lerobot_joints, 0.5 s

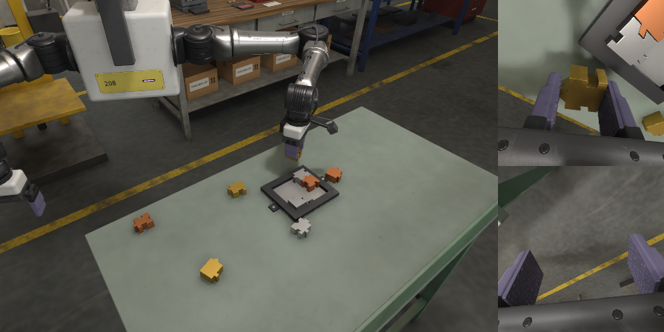R joints 85 47 -86 102 -93 91 -125, 529 -240 99, 0 0 -100, 0 -100 0, 94. L joints 77 90 -83 117 87 -85 83, 374 487 76, 0 0 -100, 82 -57 0, 42. Torso joints 278. Base. Camera 1139 226 690, -75 12 -65, 16 99 0
{"right_j1.pos": 85.3, "right_j2.pos": 47.2, "right_j3.pos": -85.8, "right_j4.pos": 102.3, "right_j5.pos": -93.0, "right_j6.pos": 91.4, "right_j7.pos": -125.0, "right_grip.pos": 100, "left_j1.pos": 77.0, "left_j2.pos": 89.8, "left_j3.pos": -83.3, "left_j4.pos": 117.1, "left_j5.pos": 87.1, "left_j6.pos": -84.5, "left_j7.pos": 82.6, "left_grip.pos": 45, "t1.pos": 278.4, "forward.pos": 0.0, "left.pos": 0.0, "turn_left.pos": 0.0}

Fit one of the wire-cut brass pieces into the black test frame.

{"right_j1.pos": 85.1, "right_j2.pos": 47.2, "right_j3.pos": -85.9, "right_j4.pos": 102.3, "right_j5.pos": -93.2, "right_j6.pos": 91.2, "right_j7.pos": -125.1, "right_grip.pos": 100, "left_j1.pos": 80.2, "left_j2.pos": 84.1, "left_j3.pos": -85.8, "left_j4.pos": 112.4, "left_j5.pos": 86.9, "left_j6.pos": -85.2, "left_j7.pos": 35.7, "left_grip.pos": 34, "t1.pos": 280.4, "forward.pos": 0.0, "left.pos": 0.0, "turn_left.pos": 0.0}
